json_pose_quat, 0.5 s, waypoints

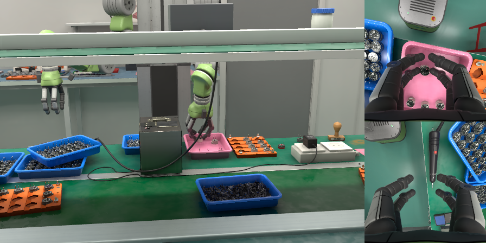R 434 -444 157, 0 2 -100, 100 -7 0, 47, tips 18 -31 146, 18 31 146, -18 31 146, -18 -31 146. L 481 110 44, -28 -5 -96, -17 99 0, 6, tips 18 13 145, 18 -9 144, -18 -18 147, -18 18 147. Base. Camera 1971 -67 525, -96 7 -27, 8 100 -1
{"right": {"position": [0.434, -0.444, 0.157], "rotation": [0.007, -0.732, -0.681, -0.004], "gripper": 0.047, "thumb": [0.018, -0.031, 0.146], "index": [0.018, 0.031, 0.146], "middle": [-0.018, 0.031, 0.146], "ring": [-0.018, -0.031, 0.146]}, "left": {"position": [0.481, 0.110, 0.044], "rotation": [0.146, 0.085, -0.986, 0.015], "gripper": 0.006, "thumb": [0.018, 0.013, 0.145], "index": [0.018, -0.009, 0.144], "middle": [-0.018, -0.018, 0.147], "ring": [-0.018, 0.018, 0.147]}, "base": [0.000, 0.000, 0.000]}

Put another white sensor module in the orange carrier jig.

{"right": {"position": [0.433, -0.444, 0.157], "rotation": [0.006, -0.731, -0.682, -0.003], "thumb": [0.018, -0.032, 0.147], "index": [0.018, 0.032, 0.146], "ring": [-0.018, -0.032, 0.146]}, "left": {"position": [0.537, 0.188, 0.070], "rotation": [0.145, -0.175, -0.974, -0.023], "gripper": 0.005, "index": [0.018, -0.008, 0.144], "middle": [-0.018, -0.010, 0.144], "ring": [-0.018, 0.010, 0.144]}}
